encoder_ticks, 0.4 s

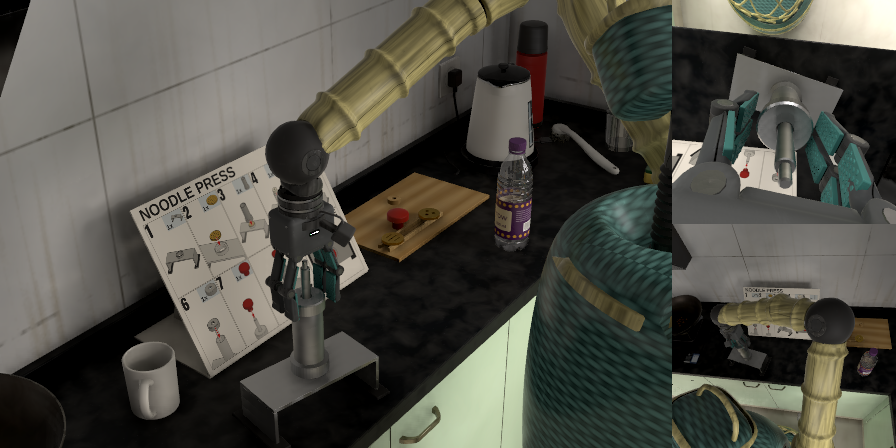R joints 141 -2 69 108 -41 -62 83, 461 259 1006, 0 -1 -100, -6 100 -1, 64. Torso joints 499. Base. Camera -529 912 1770, 71 -51 -48, -60 -80 -3
3649,2030,2832,3274,1576,1341,2993,64,499,0,0,2048

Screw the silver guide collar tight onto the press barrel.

3541,2063,2923,3274,1462,1254,2551,65,499,0,0,2048
